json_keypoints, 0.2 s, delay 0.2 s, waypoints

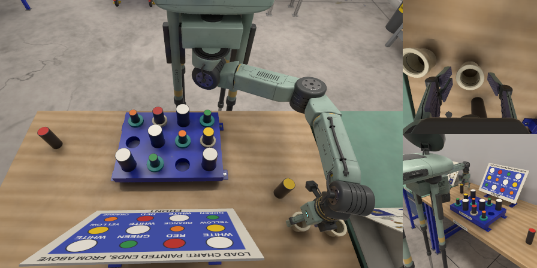R 754 284 50, 0 0 -100, 13 -99 0, 75. Base. Camera 890 -62 770, -54 4 -84, 2 100 3
{"arm": {"points": [753.9, 284.5, 169.9, 748.2, 331.5, 49.8, 760.1, 237.3, 49.9]}, "base": [0.0, 0.0, 0.000]}

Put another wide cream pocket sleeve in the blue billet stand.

{"arm": {"points": [754.0, 285.2, 168.8, 750.2, 318.8, 48.8, 758.7, 251.5, 48.8]}, "base": [-0.3, 0.0, 0.000]}
